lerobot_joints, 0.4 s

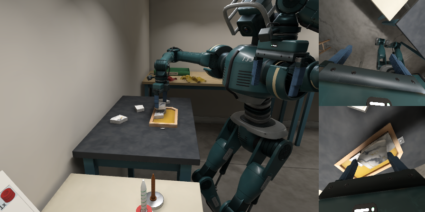R joints 96 67 -100 123 -90 85 -75, 373 -270 72, 0 0 -100, -76 -66 0, 87. L joints 151 75 -111 119 -57 115 -131, 292 333 309, 0 0 -100, 0 -100 0, 110. Torso joints 400. Base. Camera 784 723 444, -35 -87 -34, -93 37 1
{"right_j1.pos": 95.8, "right_j2.pos": 66.8, "right_j3.pos": -99.7, "right_j4.pos": 123.1, "right_j5.pos": -90.5, "right_j6.pos": 85.4, "right_j7.pos": -74.8, "right_grip.pos": 79, "left_j1.pos": 150.9, "left_j2.pos": 75.0, "left_j3.pos": -110.6, "left_j4.pos": 119.1, "left_j5.pos": -56.5, "left_j6.pos": 115.3, "left_j7.pos": -131.0, "left_grip.pos": 100, "t1.pos": 399.7, "forward.pos": 0.0, "left.pos": 0.0, "turn_left.pos": 0.0}

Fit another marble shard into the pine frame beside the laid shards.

{"right_j1.pos": 95.0, "right_j2.pos": 58.5, "right_j3.pos": -99.8, "right_j4.pos": 128.4, "right_j5.pos": -91.1, "right_j6.pos": 84.0, "right_j7.pos": -61.1, "right_grip.pos": 75, "left_j1.pos": 150.7, "left_j2.pos": 75.3, "left_j3.pos": -110.8, "left_j4.pos": 119.5, "left_j5.pos": -56.8, "left_j6.pos": 115.0, "left_j7.pos": -131.0, "left_grip.pos": 100, "t1.pos": 402.4, "forward.pos": -0.2, "left.pos": 0.0, "turn_left.pos": 0.0}
